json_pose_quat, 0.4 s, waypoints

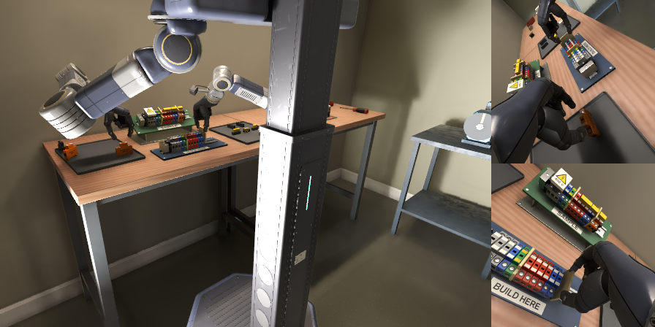R 416 -53 902, 3 0 -100, 100 0 3, 22, tips 15 21 124, 16 71 125, 6 44 66, -10 42 58, -22 41 53. L 480 243 904, 0 -4 -100, 4 100 -4, 22, tips 15 -21 124, 15 -73 126, 7 -43 74, -10 -40 66, -21 -39 59. Base. Camera -579 570 1235, 70 -60 -39, -65 -76 3
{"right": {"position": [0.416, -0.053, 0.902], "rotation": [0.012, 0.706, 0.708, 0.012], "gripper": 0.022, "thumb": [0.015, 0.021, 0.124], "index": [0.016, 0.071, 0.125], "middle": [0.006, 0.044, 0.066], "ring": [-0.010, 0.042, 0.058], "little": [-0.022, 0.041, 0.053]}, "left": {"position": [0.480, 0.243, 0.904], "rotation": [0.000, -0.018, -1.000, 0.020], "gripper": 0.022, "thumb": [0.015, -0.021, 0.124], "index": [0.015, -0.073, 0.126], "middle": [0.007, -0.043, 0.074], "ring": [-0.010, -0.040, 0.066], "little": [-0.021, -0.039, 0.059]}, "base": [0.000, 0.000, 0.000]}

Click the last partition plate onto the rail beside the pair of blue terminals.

{"right": {"rotation": [0.012, 0.705, 0.709, 0.012], "gripper": 0.007, "thumb": [0.015, 0.025, 0.124], "index": [0.016, 0.067, 0.124], "ring": [-0.010, 0.042, 0.059], "little": [-0.021, 0.041, 0.053]}, "left": {"position": [0.479, 0.242, 0.904], "rotation": [0.000, -0.015, -1.000, 0.019], "thumb": [0.016, -0.020, 0.124], "middle": [0.007, -0.044, 0.074], "ring": [-0.010, -0.041, 0.066]}, "base": [0.001, 0.000, 0.000]}
